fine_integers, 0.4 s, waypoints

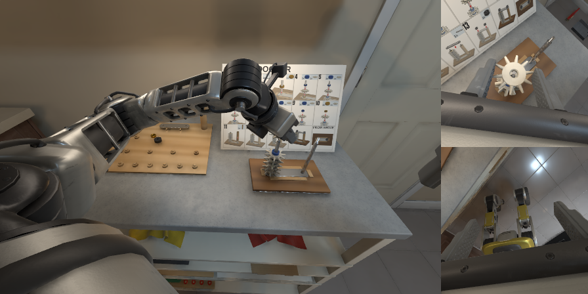R 319 -121 288, 0 0 -100, 0 -100 0, 110. L 483 123 170, 66 -25 -71, -35 -94 0, 55. Base. Head 35 40. Camera 110 49 412, 63 44 -64, 57 -82 0
31892,-12099,28844,31413,8,2,11000,48340,12274,16968,27401,-5028,11319,5476,0,0,0,6123,6967

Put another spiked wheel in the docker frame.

31892,-12119,28839,31417,2,-2,11000,48250,12189,16093,27287,-5216,11295,4914,0,-4,-10,6118,6967
